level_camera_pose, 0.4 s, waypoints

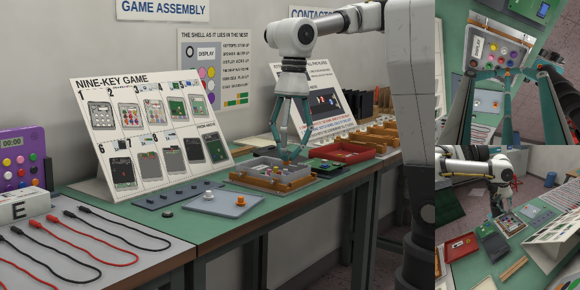R 171 294 1183, -5 100 -6, 63 -1 -77, 8, tips 0 -10 199, 9 5 199, -9 5 200. Camera 1151, 0 22 98, 100 -1 0
R543574546495600494563499423008t500500500i500500500m500500500

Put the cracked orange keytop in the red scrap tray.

R566570583495600494563499423000t500506498i491496497m509494497
